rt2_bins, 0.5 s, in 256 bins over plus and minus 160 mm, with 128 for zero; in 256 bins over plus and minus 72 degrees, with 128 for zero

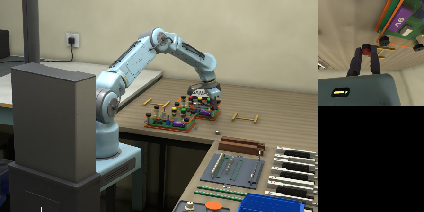R 753 -119 83, 18 -19 -96, 72 70 0, 21. Base. Camera -1336 -1071 775, 82 49 -30, 52 -85 4

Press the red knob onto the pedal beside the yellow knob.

0 85 202 139 128 128 127 255 128 128 128
